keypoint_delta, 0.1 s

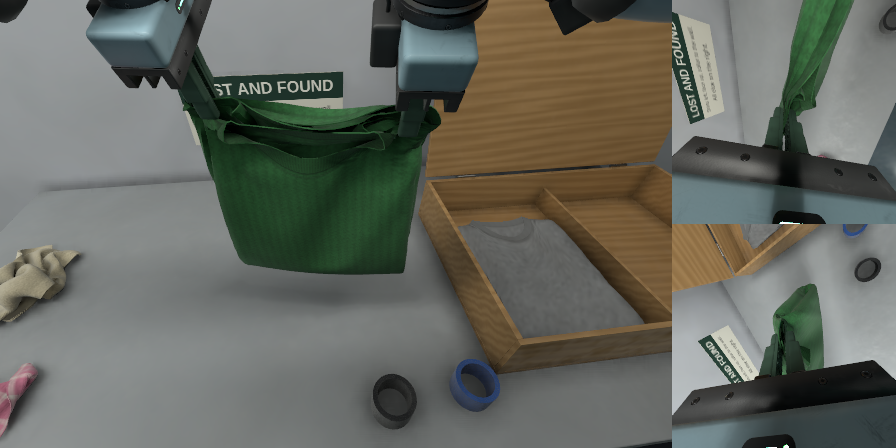R 77 142 314, 5 90 43, -8 43 -90, 7. L -141 135 341, 4 91 42, -8 42 -90, 5. Base. Head 6 43. Camera 599, 0 68 73, 100 0 0

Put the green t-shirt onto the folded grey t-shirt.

R501500500499501496500498504 L501500500500497504499501496 B502465506 E500501
